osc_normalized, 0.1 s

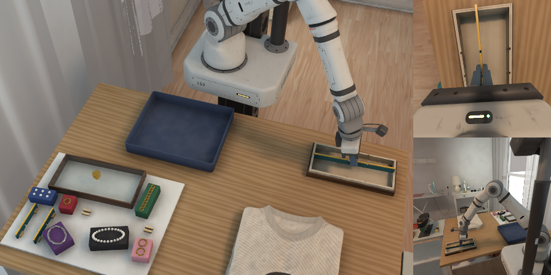R 311 521 35, -3 27 -96, 100 9 0, 3. Base. Camera 1380 475 1248, -61 -25 -75, -38 92 0

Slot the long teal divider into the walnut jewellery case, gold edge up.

[0.000, 0.000, -0.014, 0.000, 0.000, 0.000, 0.99, 0.000, 0.000, 0.000]
